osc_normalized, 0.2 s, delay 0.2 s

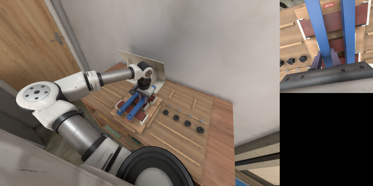R 616 127 125, 0 0 -100, 25 97 0, 28. Base. Camera 247 26 590, 66 22 -72, 32 -95 0

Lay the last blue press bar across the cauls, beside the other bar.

[0.000, 0.001, -0.026, 0.000, 0.000, 0.000, 0.64, 0.000, 0.000, 0.000]
